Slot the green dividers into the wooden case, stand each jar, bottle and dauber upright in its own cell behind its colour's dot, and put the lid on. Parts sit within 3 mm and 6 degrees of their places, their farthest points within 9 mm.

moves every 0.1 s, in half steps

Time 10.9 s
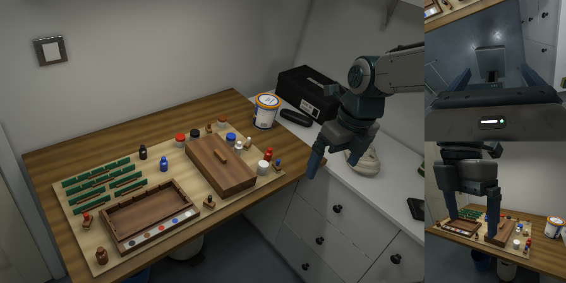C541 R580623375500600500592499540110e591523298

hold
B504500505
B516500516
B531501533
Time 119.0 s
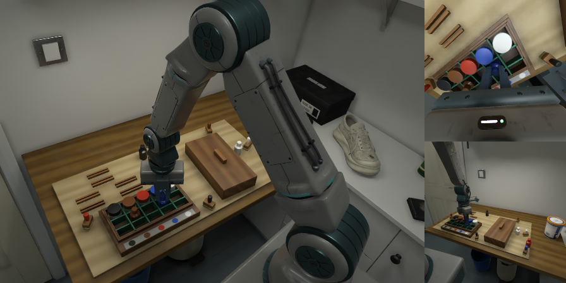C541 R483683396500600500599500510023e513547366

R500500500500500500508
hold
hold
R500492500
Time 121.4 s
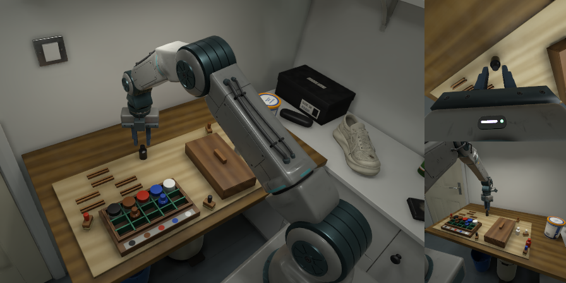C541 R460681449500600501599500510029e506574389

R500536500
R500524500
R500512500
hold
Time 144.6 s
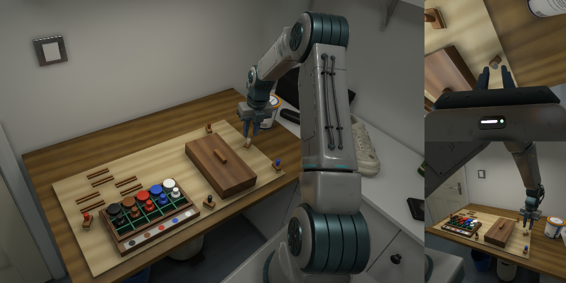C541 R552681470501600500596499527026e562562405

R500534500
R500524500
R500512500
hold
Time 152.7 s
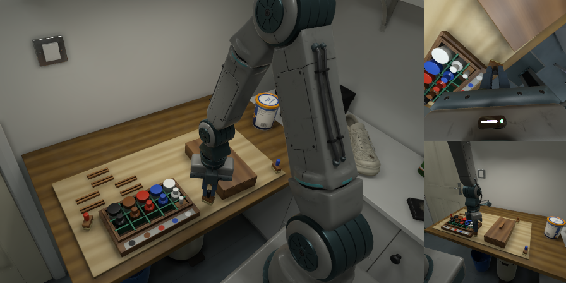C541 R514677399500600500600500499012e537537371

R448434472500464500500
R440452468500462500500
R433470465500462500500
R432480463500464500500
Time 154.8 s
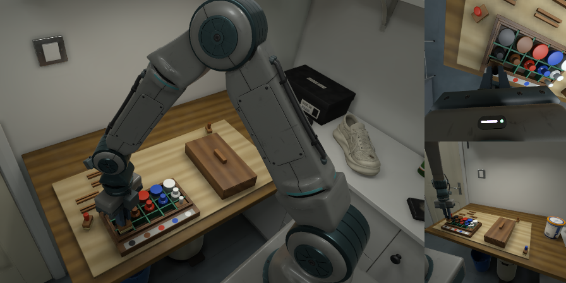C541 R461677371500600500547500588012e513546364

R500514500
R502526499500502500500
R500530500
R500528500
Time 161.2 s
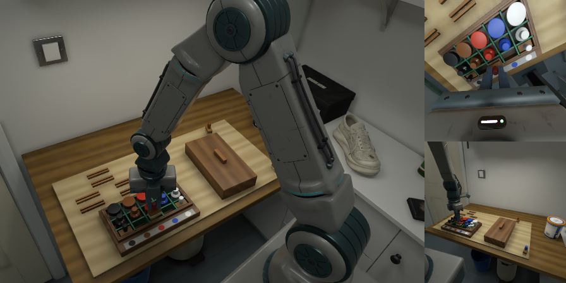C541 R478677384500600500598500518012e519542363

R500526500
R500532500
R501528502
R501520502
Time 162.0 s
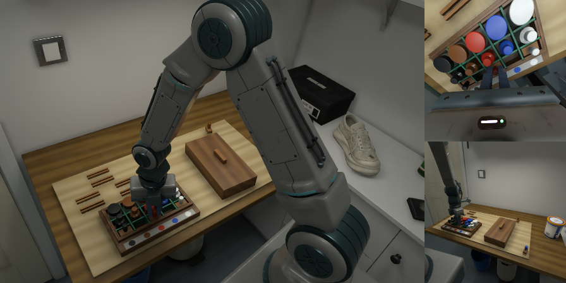C541 R478685384499600500598500518012e514546366

R500500500500500500510
R500500500500500500507
hold
hold
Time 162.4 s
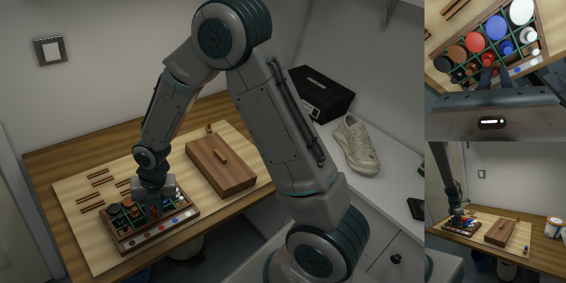C541 R478685384500600500598500518019e514546366

R500486500
R500462500
R509452521500492500500
R523460559500478500500
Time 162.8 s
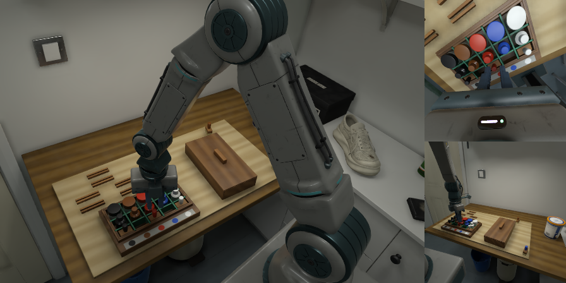C541 R479677387499600500598500522019e518543365

R531474593500468500500
R537488605500464500500
R537494605500462500506
R538498607500460500500e546522565
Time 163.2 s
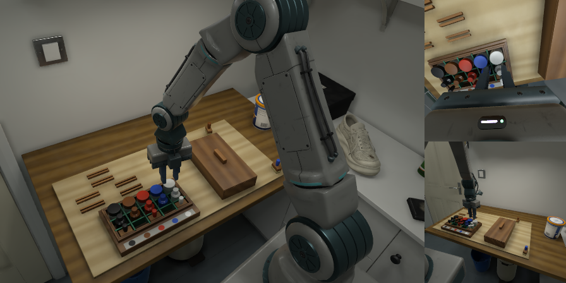C541 R487674409499600500588501548025e529544376

R537500610502460499500e545526564
R538500607502462499500
R537500605500462500500
R537500605500462500500
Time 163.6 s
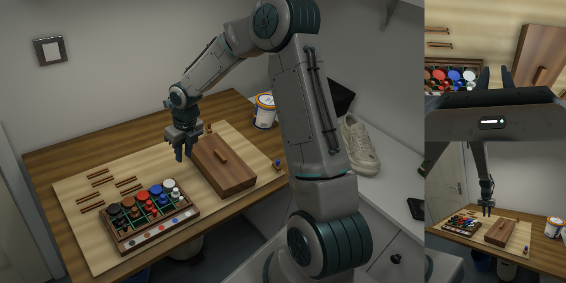C541 R496674433500600500570500571025e538550389

R536500608500462500500
R536500608500460500500
R535500606501460502500
R538502607503462501500
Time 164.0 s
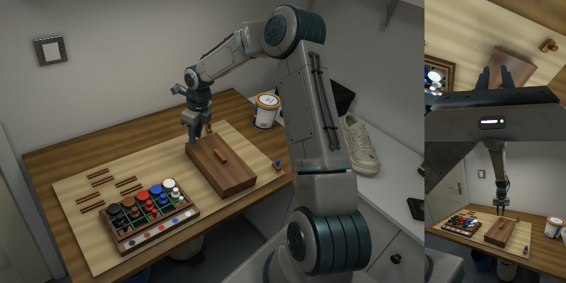C541 R504675456500600500547500588025e547559400

R538502607502462499500
R537504605500462500500
R536508604501462502500
R533514600503464501500
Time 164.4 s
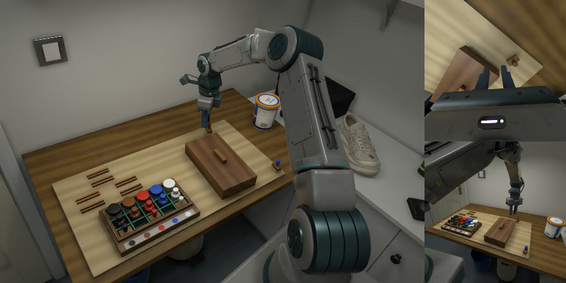C541 R513676478500600500521500598025e553573411

R527518580502470499500
R516522549500480500500
R507516524500490500500
R503506508502496499500
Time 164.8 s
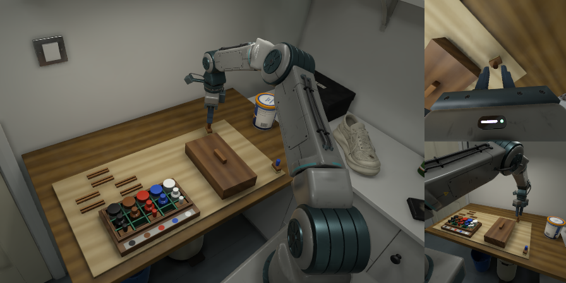C541 R516680488500600499508501600025e553585416

hold
hold
R500500500
R498510501
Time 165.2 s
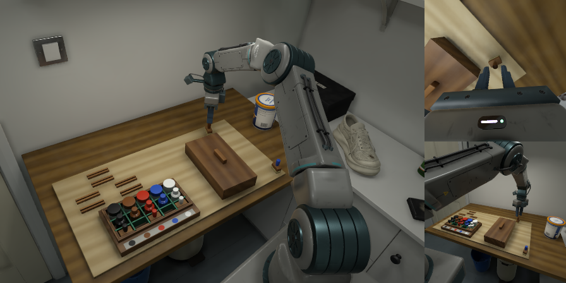C541 R516680488501600500507500600025e553585416

R500526500
R500532500
R500528500
R500518500
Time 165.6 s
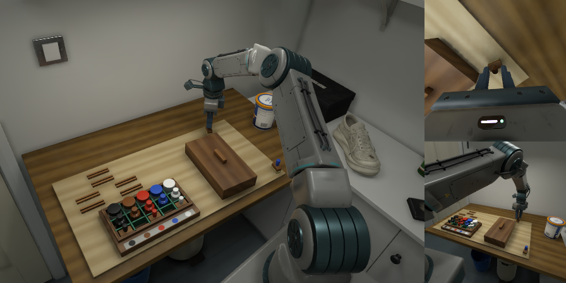C541 R516686488501600500508500600025e552588417

hold
R500500500
R500500500501500502484
hold
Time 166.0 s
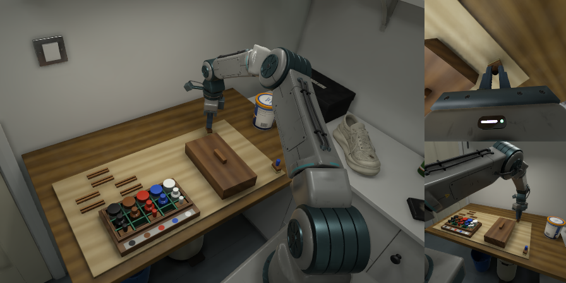C541 R516687488500600501508499600013e553588417

R500498500500500500500
hold
R499496498
R499476496500504500496
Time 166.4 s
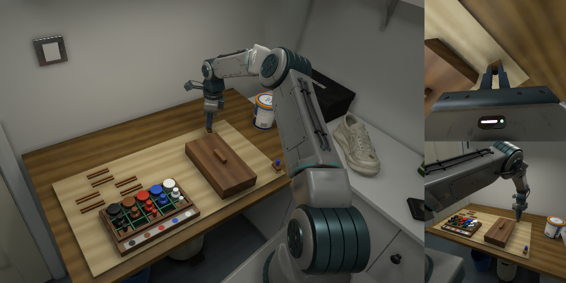C541 R516686488500600500508500600012e553588417

R496452491500508500500e508468490
R488430472500516500500
R480420448500522500500
R470428426500526500500
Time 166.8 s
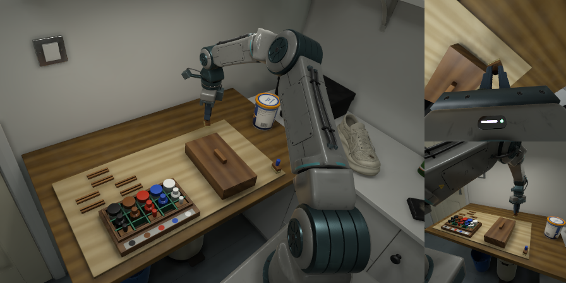C541 R513671480500600501521499598012e554576412

R464448411497528499500
R462470403497530499500
R459482400498530501500
R460490397500532500500
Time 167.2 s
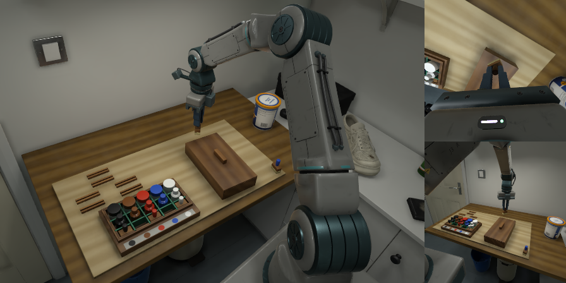C541 R504664459500600501542500591012e550559401

R457496396500532500500
R457500396500532500500
R458500398497530499500e474462455
R460500397497530499500e474468455
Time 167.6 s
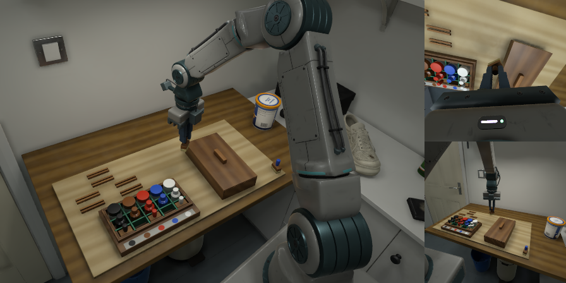C541 R494664437500600500562500578012e544549390

R458500398500532500500e469468451
R457498396500532500500
R457498396498532501500
R458500398498532501500
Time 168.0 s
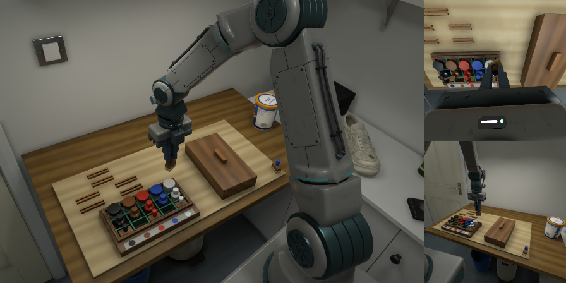C541 R485664415499600500579500561012e536543379

R460500397500530500500
R460500397500530500500
R458500398500532500500
R458500398499532498500
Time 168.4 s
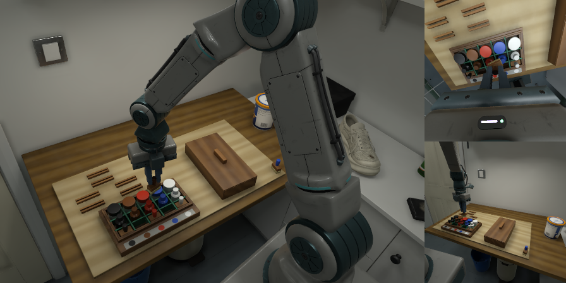C541 R476664392500600501591500541012e529539367

R461506401498530501500
R469534422498526501500
R479560451500520500500
R490560478
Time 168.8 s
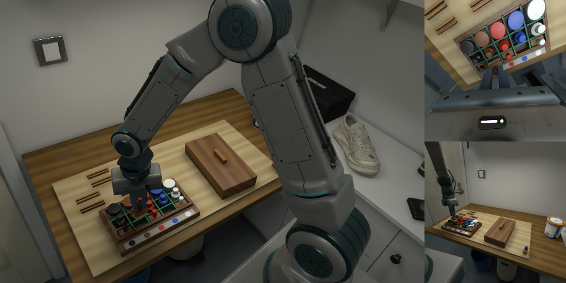C541 R469673378500600500597500525012e519540361

R497542492500504500500
R502518499
R501506502
hold
hold
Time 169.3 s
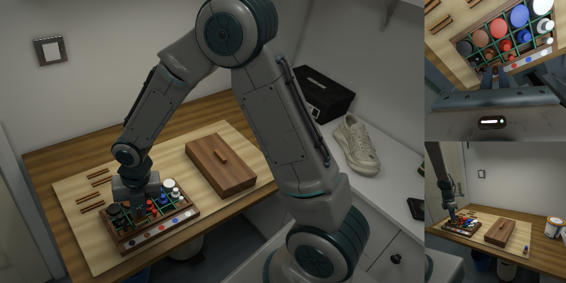C541 R469677377500600500597500524012e515543362

R500512500
R500526500
R500532500
R500528500
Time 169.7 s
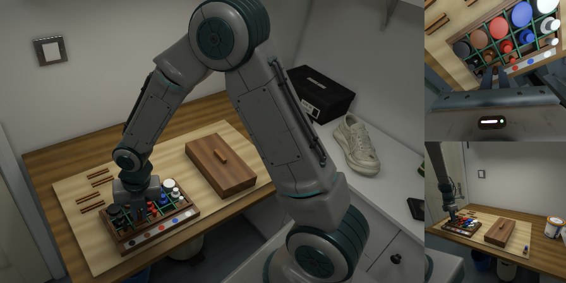C541 R469681377500600500597500524012e512546363

R500520500
R500514500
R500508500
hold
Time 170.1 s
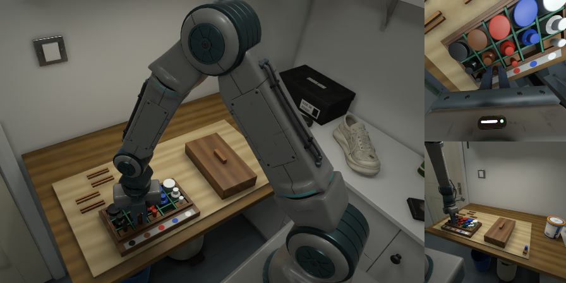C541 R469685377500600500597500524012e510548364

hold
R500500500500500500510
R500500500500500500507
hold
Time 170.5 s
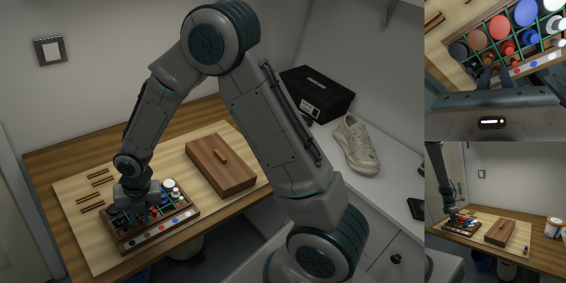C541 R469685377500600500597500524019e510548364

hold
R500486500
R500462500
R521452513500492500500
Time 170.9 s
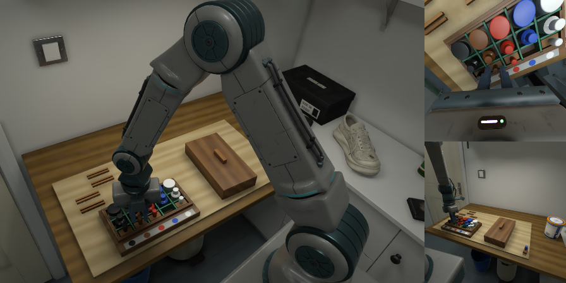C541 R469681377500600500597500524019e512546363

R555458535500478500500
R582474554498468501500e575474534
R593486560500464500500e575482541
R596494561500464500500e572488539
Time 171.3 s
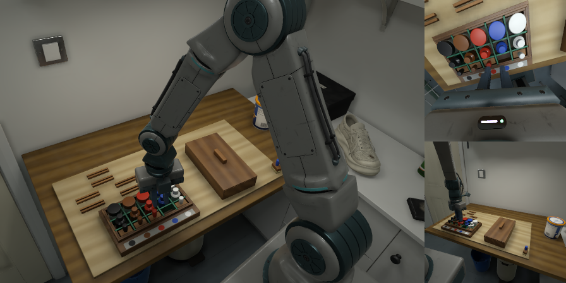C541 R485675387499600500590500544019e527540368

R596498561500464500500
R595500564500464500506
R595500564500462500500
R596500561500462500500
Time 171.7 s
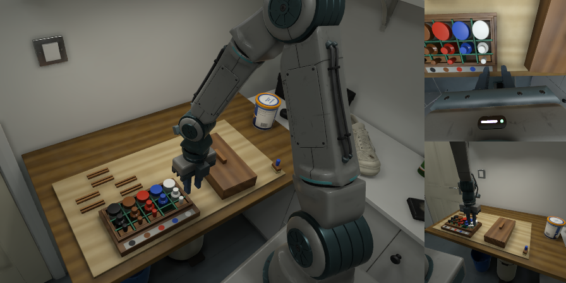C541 R506674401499600500575501566025e542539375

R596500561501464497500
R596500561501464497500
R594500562500464500500
R596500561500464500500
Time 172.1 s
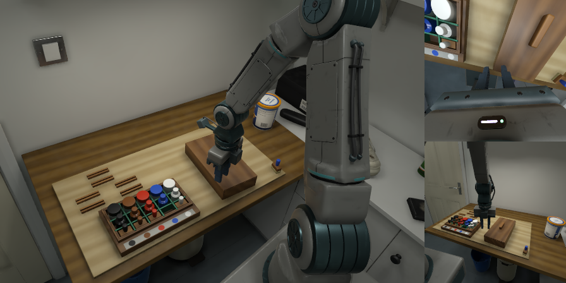C541 R526674414499600500554500584025e558539381

R597500563502462499500e581514521
R594500562502462499500
R595500564500464500500
R594502562500464500500
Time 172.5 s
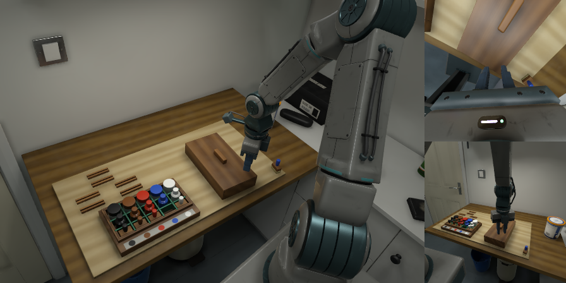C541 R550674429499600500526500597025e580544385

R594504562500464500500
R593508560500464500500
R591514557502464499500
R572518546502472499500
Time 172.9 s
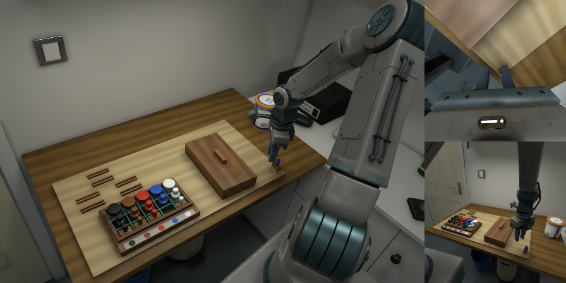C541 R568676440499600500502500600025e591550387

R543520529500482500500
R521516513500490500500
R508508504
hold
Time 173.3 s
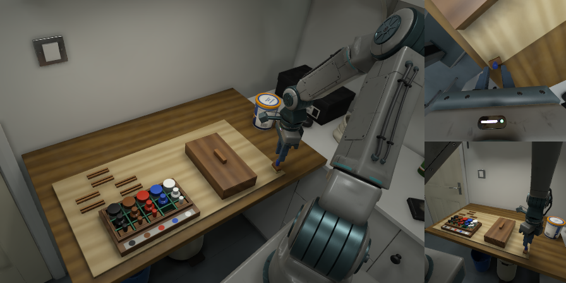C541 R575680444499600500493500600025e596554389

hold
R497516499
R497532499
R500534500
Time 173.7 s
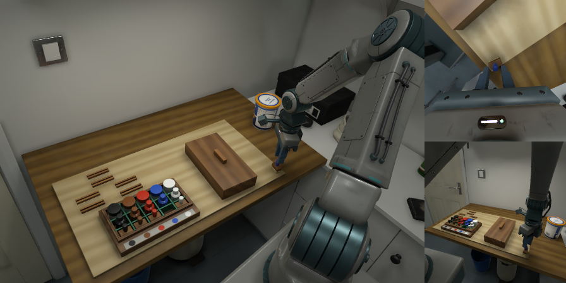C541 R574683444500600500494500600025e596556391

R500524500
R500512500
hold
hold
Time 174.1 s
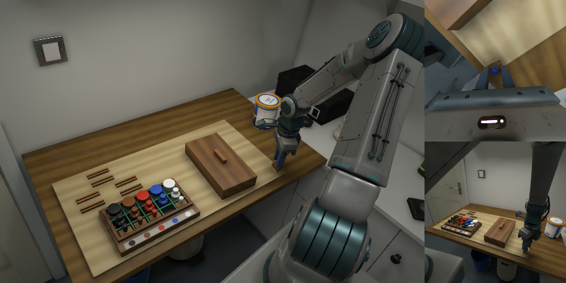C541 R574686444500600500494500600025e596557393

R500500500500500500484
hold
hold
hold
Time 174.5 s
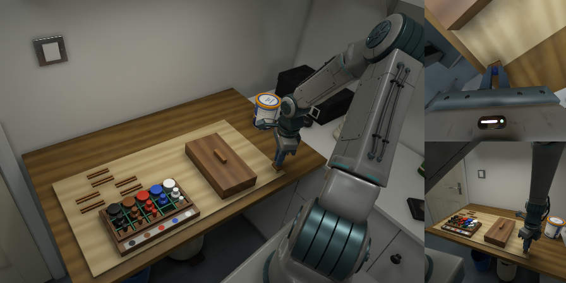C541 R574686444500600500494500600012e596557393

R499496498
R499476498500504500496e504488485
R495450496500508500500e503472472
R485424488500516500500
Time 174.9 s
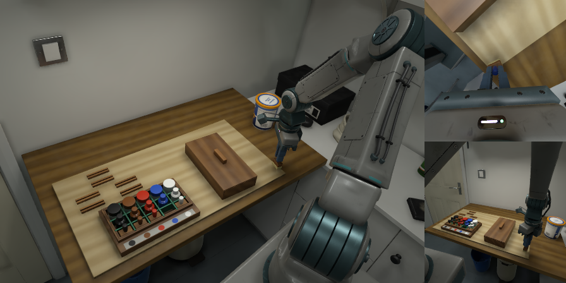C541 R574679443499600500498500600012e596554390

R469412479500524500500
R447424468500530500500
R428446454500534500500
R415472448500536500500
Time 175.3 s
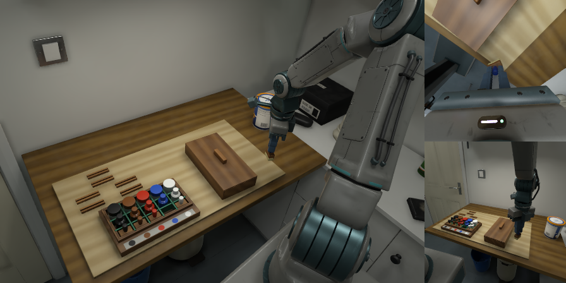C541 R561664436500600501521499598012e587542380

R410490445498536501500
R410500445498536501500
R412502443498538501500
R412500443500538500500
